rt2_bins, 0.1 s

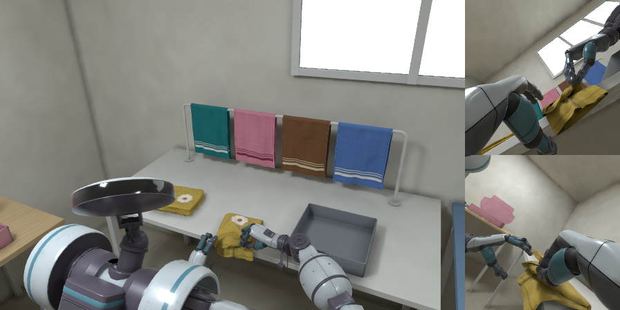R 654 -91 845, 11 71 -70, 10 69 72, 0, tips 20 51 153, 30 61 154, 4 65 156. L 610 41 791, 96 1 -26, -26 0 -96, 101, tips 21 3 153, 30 -118 155, 6 -118 155. Base. Camera -375 -598 1816, 79 42 -44, 45 -89 -4

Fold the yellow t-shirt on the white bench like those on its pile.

0 128 128 128 128 128 128 255 128 128 128 128 128 128 128 128 128 133 126 127 128 123 130 40 128 128 128 128 128 128 128 128 128 128 128 128
